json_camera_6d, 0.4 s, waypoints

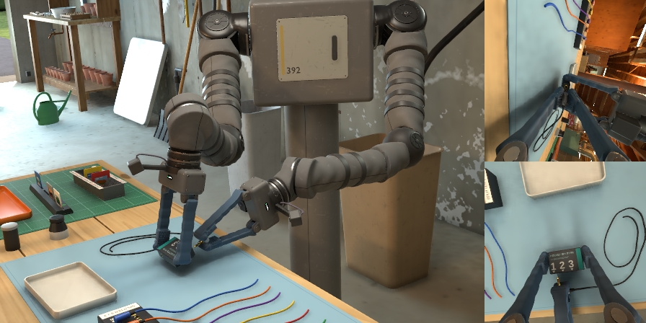R -133 166 1315, -14 98 16, -55 -21 81, 69. L -73 150 1331, -78 47 -42, -28 -86 -42, 7. Camera 564, -5 -96 -29
{"right": {"position": [-0.133, 0.166, 1.315], "rotation": [-0.820, -0.025, -0.571, -0.555, -0.207, 0.806], "gripper": 0.069}, "left": {"position": [-0.073, 0.150, 1.331], "rotation": [0.563, 0.210, -0.799, -0.283, -0.860, -0.425], "gripper": 0.007}}

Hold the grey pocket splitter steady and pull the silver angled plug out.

{"right": {"position": [-0.133, 0.166, 1.315], "rotation": [-0.820, -0.026, -0.572, -0.555, -0.207, 0.806], "gripper": 0.059}, "left": {"position": [-0.084, 0.148, 1.339], "rotation": [0.563, 0.210, -0.799, -0.282, -0.860, -0.425], "gripper": 0.000}}
